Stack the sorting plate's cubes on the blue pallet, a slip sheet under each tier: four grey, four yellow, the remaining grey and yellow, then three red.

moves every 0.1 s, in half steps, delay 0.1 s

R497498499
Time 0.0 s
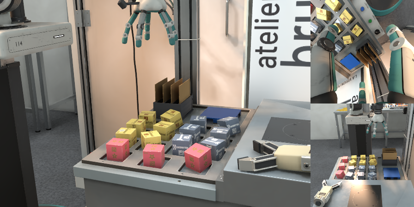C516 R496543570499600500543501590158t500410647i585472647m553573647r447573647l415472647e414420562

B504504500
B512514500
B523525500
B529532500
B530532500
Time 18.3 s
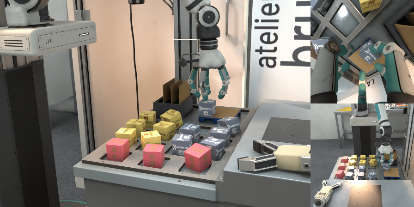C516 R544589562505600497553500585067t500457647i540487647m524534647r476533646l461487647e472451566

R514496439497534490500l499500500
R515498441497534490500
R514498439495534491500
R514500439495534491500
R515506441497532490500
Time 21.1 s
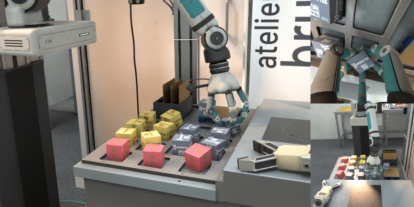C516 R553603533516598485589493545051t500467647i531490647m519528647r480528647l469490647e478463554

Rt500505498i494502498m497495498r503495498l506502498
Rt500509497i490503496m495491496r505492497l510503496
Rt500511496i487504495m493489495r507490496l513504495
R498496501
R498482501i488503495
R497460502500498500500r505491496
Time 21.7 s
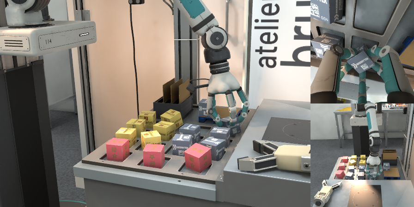C516 R554602533516598485589493545048t500468647i529491646m518526646r482526646l470491647e478464554

R496430516502486503500
R494414538504476507500
R491420565503470510500
R489440587503468510500
R487462602505468509500
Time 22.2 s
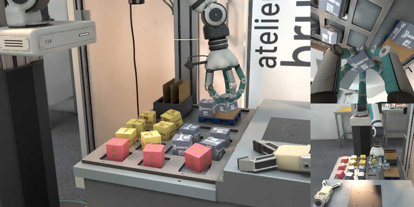C516 R552585544513599489580496560048t500468647i529491646m518526646r482526646l470491647e472452557

R486476609506468510500
R487484611504468511500i488502495m495490496r504490496l512503495
R489486610505468509500
R486498609505468509500
R486514600505468509500
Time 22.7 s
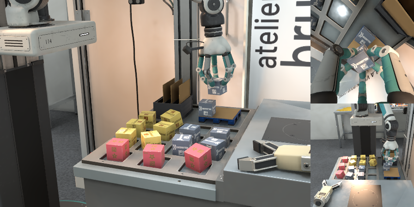C516 R550580573507600496559499581048t500468647i529491646m518526646r482526646l470491647e470448570

R492548567505470509500
R496576530505474509500
R498572508503482505500
R498548501503492501500m496490496r503491496
R497520499
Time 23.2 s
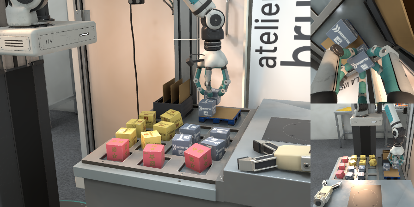C516 R548593586500600499540501592048t500468647i529491646m518526646r482526646l470491647e476458577

hold
hold
R500504500497498499500t500507497i491501496m497493497r502493498l510502496
R501510502495498499500t500502499i497500499m499497499r501498499l503501499
R499508503t500499500i501500500m500501500r500501500l499500500
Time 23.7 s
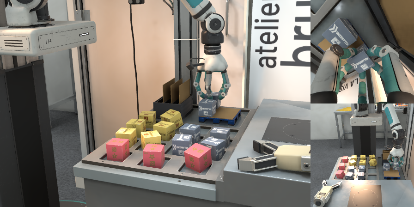C516 R548597586500600499539501592048t500467647i529490646m518526646r482526646l470490647e477461577

R497504499
Rm501501500r499500500
R497496499t500499500i501500500r499500500l499500500
R497480499t500497500i503499500m502502500r498502500l497499500
R494464494t500493500i508497500m505505500r495506500l492497500
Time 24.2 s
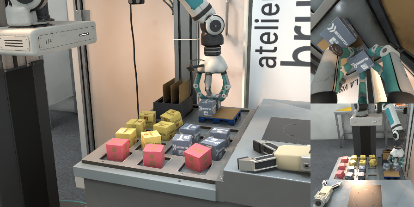C516 R549598586501600498539502592052t500465647i531490647m519528646r481528646l468490647e477462577

R486454467t500493500i508497500m505506501r494507501
R473456437500502500500r496505501
R464470412503504501500t500498500m502502500
R459488399503506501500r499500500
R456498394500506500500
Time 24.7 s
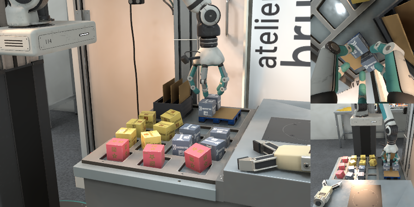C516 R543589572501600499540501591068t500458647i539487647m524534647r476534647l460487647e472452571

R457498396500504500500
R455500397500504500500
R456500394500504500500
R454500395499506503500
R457502396
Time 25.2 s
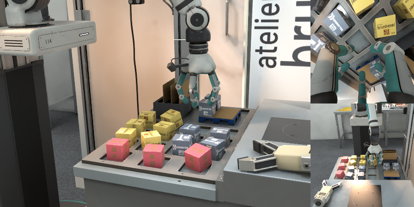C516 R531589544501600500544500590068t500458647i540487647m524534646r475534647l460487647e468447556

R459510399500504500500
R462520409500504500500
R474528441500504500500
R489530476
R495520496
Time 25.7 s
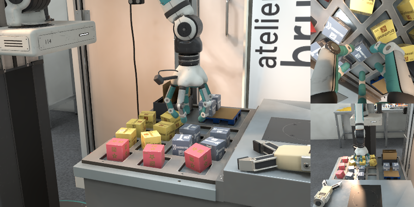C516 R523594523500600501548499588068t500458647i540487647m524534646r475534647l460487647e466448543

R497506499
hold
hold
R500512500t500503500i498501500m499499500r501499500l502501500
R501526502t500506500i495502500m497496500r503496500l505502500
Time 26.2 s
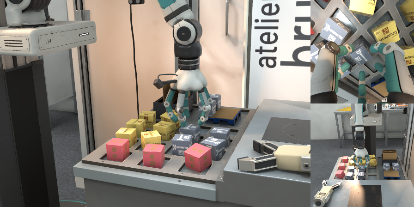C516 R523596523500600500548500588068t500458647i540487647m524534646r475534647l460487647e467450542

R501532502l505502500
R500528500t500506500i495501500m498496500r503496500l505502500
R497520499t500506500i495501500m497496500r503496500l506502500
R497510499t500506500i495501500m497496500r503496500l506501500
R497504499t500506500i495502500m497496500r503496500l506501500
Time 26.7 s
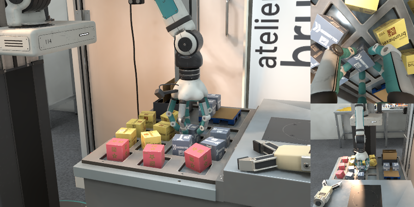C516 R523604523500600500548500588054t500466647i533489647m521529646r479529647l467490647e470455541

R497502499t500500499i495502500m501500500r500501500l506502500
Rt500503499i498501499m499498499r501498499l503501499
Rt500507497i494502497m496494497r504494497l507502497
Rt500510497i490503496m493490496r507489496l511503495
Rt500511496i488503495m492488495r507488495l513504494
R497496499
R497482499m494490496
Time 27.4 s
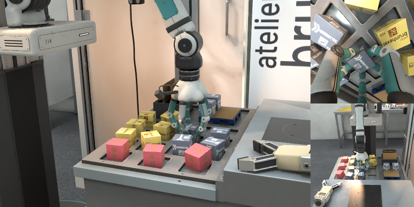C516 R523604523500600500548500588049t500468647i530491646m518527646r481527646l471491647e470456541

R502462503r506490496
R520442523
R543434547500496500500
R561442567500494500500
R569456576500494500500
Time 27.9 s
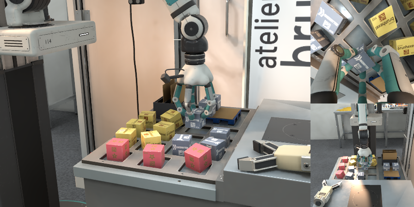C516 R529592530500600500546500589048t500468647i530491646m518527646r482527646l471491646e468450546

R573466580500494500500m495490496r505489496l512502495
R574472582502494499500
R574482582502494499500
R573492580502494499500
R564522572
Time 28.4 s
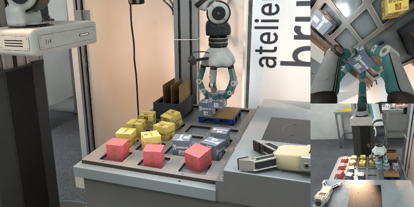C516 R550585551500600500541500591048t500468647i530491646m518527646r481527646l471491646e473453558

R550546556500496500500
R528552533
R510540513501498497500i488503495m496489496r504489496l513503495
R500520500
hold
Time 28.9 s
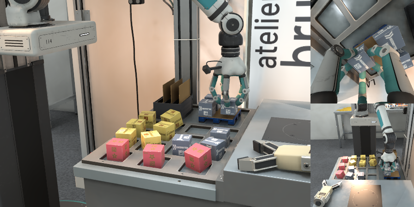C516 R559596562500600500539500592048t500468647i530491646m518527646r481527646l471491647e480467564

R497498499
hold
Rt500508497i491502496m497492497r503492497l510502496
R500504500t500503499i497501499m499497499r501497499l503501499
R501512502501500497500t500499500i501500500m500501500r500501500l499500500
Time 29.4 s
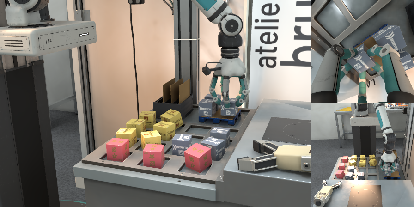C516 R559596562501600500539500592049t500468647i530490646m518527646r481527646l471491647e481467564

R500512500
R497504499t500499500m501501500r499500500
Ri501500500r499500500l499500500
R497496499t500497500i503499500m502502500r498502500l497499500
R499484498t500493499i507497500m505505500r495506500l492497499
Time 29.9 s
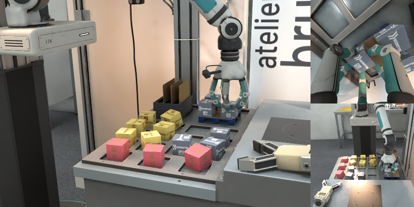C516 R560598562501600500539499592053t500466647i532490646m519529646r480529646l468490647e481468564

R497468495t500491499i508497500m506507500r494507500l492497499
R490456474t500494499i506498500m504505500r496505500l494497500
R479454447t500498500m502502500r498501500
R473466421r500499500
R469484405501500502500l499500500
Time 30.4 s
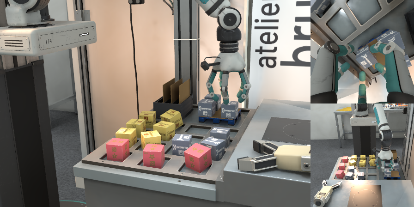C516 R557589554502600500539499592069t500458646i540487646m524535646r475535646l461487647e478462561

R465498398
R465500398
R464500401498500501500
R467502401
R467512406
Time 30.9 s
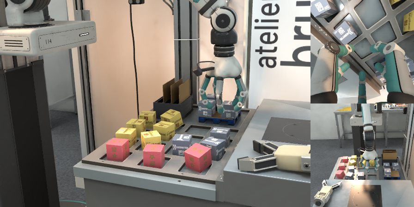C516 R549589531501600501539499592068t500458647i540487646m525535646r475534646l460487647e474459548

R470522416498502501500
R481528446
R493530479
R498518497
hold
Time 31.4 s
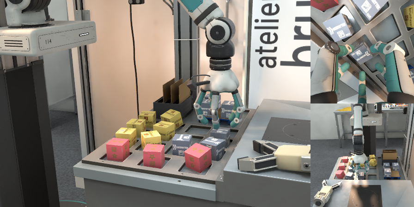C516 R544596513500600500539500592068t500458647i540487647m525535646r475534646l460487647e474462539

hold
R499510503500498500500t500502500i498500500m500499500r501499500l502500500
R500524504t500505500i495501500m498496500r503497500l505501500
R499530503500498500500
R497528499t500505500i496502500m498497500r502497500l504502500
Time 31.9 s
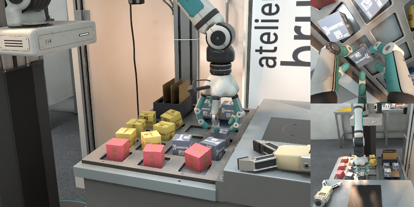C516 R544600514500600500539500592063t500461647i537488647m524533646r477532646l463487647e475465539

R497518499t500505500i496502500m497497500r502496500l504502500
R497512499t500505500i496502500m498497500l504502500
Rt500505500i495501500m498497500r502497500l505501500
R497502499t500502500i495501500m498497500r503497500l505501500
Rt500499500i495501500m500501500r500501500l505501500
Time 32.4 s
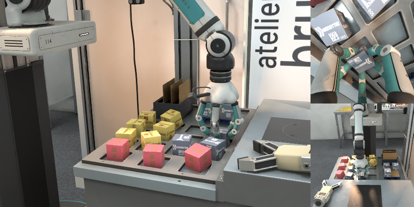C516 R544604514500600500538500592053t500467647i531490647m521529646r479529646l468490647e476468539

Rt500501500i499500500m500499500r500499500l501500500
Rt500505498i496501498m497496498r502496498l505502498
Rt500509497i491503496m494491497r506491497l510503496
R497496499t500510496i488504494m493489495r508489495l513504494
R498480501i488504495m494490496r507490496
R500460504
R506434522m497491497r502491497
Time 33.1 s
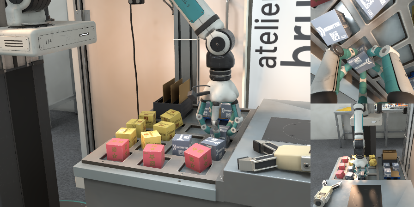C516 R544602514500600500538500592048t500468646i529491646m517527645r484527645l470491646e476467539

R514420545
R524430574
R530452593i488503496m498491498r501490497l512502496
R532470604
R534476607
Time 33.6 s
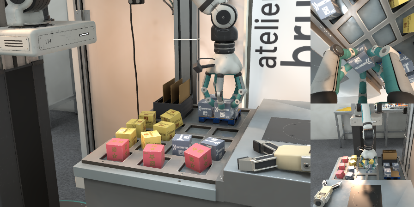C516 R550586531500600499538501592047t500469646i529491646m517527645r483526645l470491646e473457548

R534480607m500491497r501491497l513503495
R535480606
R535480606502502499500
R534480607i488503495r500490497
R533488606
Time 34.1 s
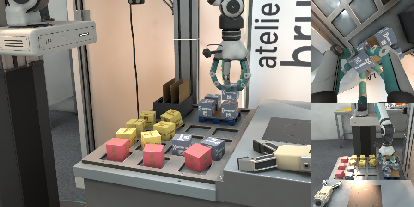C516 R559581557500600499539501592048t500468646i529490646m518527645r483526645l470490646e476458562

R530506598
R521544566
R511576531m501490498r499490498
R500572509
R497548499
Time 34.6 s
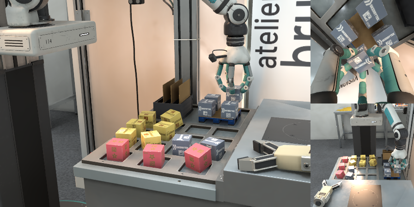C516 R566591578500600499539501592048t500468646i529490646m518527646r482526646l470490646e481469572

R496520498
hold
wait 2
Rm502490497r498490497
R500502500t500505499i494502498m501495499r499495499l507502498
R500508500500498500500t500501500i499500500m499500500r501500500l501500500
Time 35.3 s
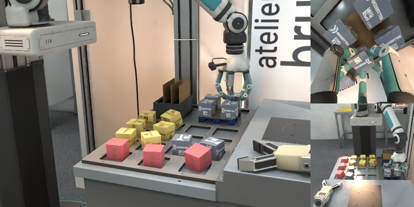C516 R566596578500600500539500592048t500468646i529490646m518527646r482526646l470490646e483473572

R498510501t500499500i501500500m500501500r500501500l499500500
R498506501m501501500r499501500
R498502501t500499500i501500500l499500500
Rm502501500r498501500
R497488499t500495500i505498500m504504500r496504500l495498500
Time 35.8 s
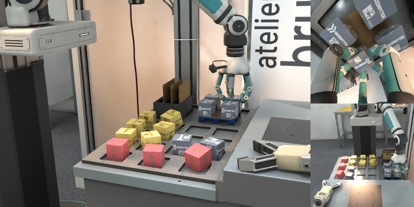C516 R566598579500600500538500592051t500466647i531490647m518528646r482528646l468489647e483475573

R497472499t500491499i509497500m506506500r493507500l492497500
R488446500498502497500t500489499i512496499m508508500r492508500l489497499
R474418503497504490500t500489500i512496500m508509501r492509501l489497500
R452406509497506486500t500489500i512496500m508510500r493509500l488497500
R430414514496506484500t500489500i512496500m507510500r493510500l488496500
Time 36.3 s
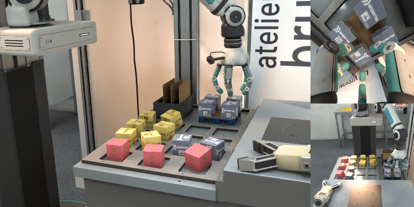C516 R565590579502600499539500592071t500456646i540487646m525535646r475535646l460487647e479465573

R410436519496508484500t500489500i512496500m507510500r493510500l488496500
R396456520497508483500t500489500i512496500m507510500r493510500l489496500
R396470520495508480500t500489500i511497500m507510500r493510500l489496500
R407476518494510478500t500489500i511497500m507510500r493510500l489496500
R424480516494510478500t500489500i511497500m507510500r493510500l489496500
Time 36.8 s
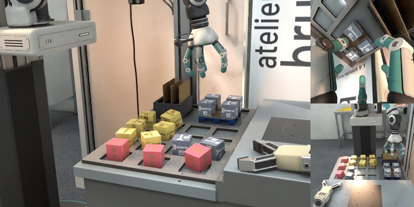C516 R542572584520598494546496589109t500437647i559481647m537551647r464550647l441481647e459437576

R444486511495508480500t500490500i511497500m507508500r493508500l490497500
R458492508496508484500m504505500r496505500
R463492507497508486500
R465492506498508485500i501499500
R463494507497508483500
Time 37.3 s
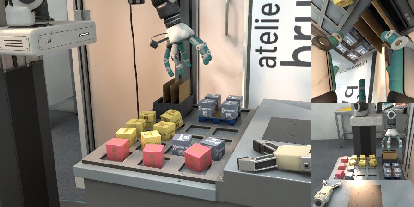C516 R528569587537592487551492585136t500424647i572477647m545561647r456561647l428477647e447428579

R462494506496508484500
R465496506496508484500
R465496506496506484500
R464506505496508481500
R462518506494510478500
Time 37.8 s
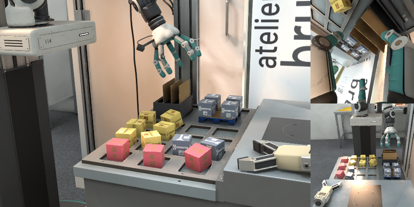C516 R520567589549585481555487583136t500424647i573476647m545562647r456561647l428477647e441426582

R460528507493510476500
R471532505496508481500
R485534502499506487500
R495524499
R497510499
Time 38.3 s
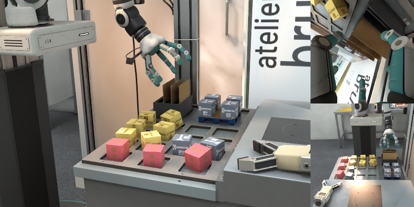C516 R513574590561575474558480579136t500424647i573476647m545562647r456561647l428477647e446431591

hold
hold
R499512498
R502526499
R502530499
